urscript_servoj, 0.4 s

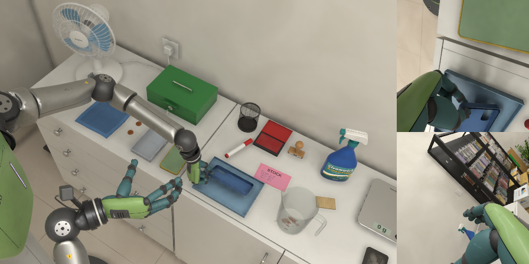R joints 58 31 -45 143 8 -85 136, 476 -28 506, 56 83 -6, 83 -55 9, 96, tips 15 -12 123, 21 106 124, 4 106 125, -13 107 122, -28 104 102. L joints 62 40 -79 78 68 -58 -121, 660 233 39, 79 7 -61, 54 41 74, 0, tips 15 -40 123, 17 -53 124, 6 -45 63, -10 -43 56, -22 -41 51. Camera 506 -490 1270, 8 60 -80, 100 -9 3
servoj([1.0166, 0.5374, -0.7797, 2.4967, 0.1405, -1.4769, 2.3771]) # right
rq_move(0) # right
set_thumb([0.015, -0.012, 0.123]) # right
set_index([0.021, 0.106, 0.124]) # right
set_middle([0.004, 0.106, 0.125]) # right
set_ring([-0.013, 0.107, 0.122]) # right
set_little([-0.028, 0.104, 0.102]) # right
servoj([1.0808, 0.6903, -1.3744, 1.3581, 1.1816, -1.0045, -2.1104]) # left
rq_move(255) # left
set_thumb([0.015, -0.040, 0.123]) # left
set_index([0.017, -0.053, 0.124]) # left
set_middle([0.006, -0.045, 0.063]) # left
set_ring([-0.010, -0.043, 0.056]) # left
set_little([-0.022, -0.041, 0.051]) # left

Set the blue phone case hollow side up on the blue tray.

servoj([1.0932, 0.6432, -1.3713, 1.2915, 1.2098, -1.0676, -2.0625]) # left
set_thumb([0.015, -0.039, 0.123]) # left
set_index([0.016, -0.055, 0.124]) # left
set_ring([-0.010, -0.042, 0.056]) # left
set_little([-0.021, -0.041, 0.051]) # left
